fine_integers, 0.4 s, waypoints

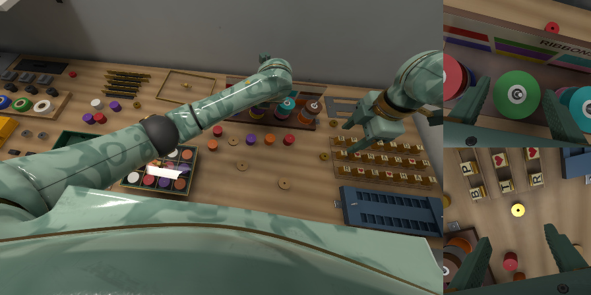R 405 -312 143, -1 1 -100, -100 -1 1, 65. L 550 -67 94, 50 0 -86, 0 -100 1, 65. Base. Camera 122 8 568, 43 6 -90, 14 -99 0
40530,-31224,14329,22300,-22095,-194,6532,55004,-6718,9429,30272,102,8172,6485,0,0,0

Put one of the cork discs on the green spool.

40517,-31201,14343,22298,-22095,-188,6532,50474,-8598,11642,29700,-2803,7997,6485,6,-11,5
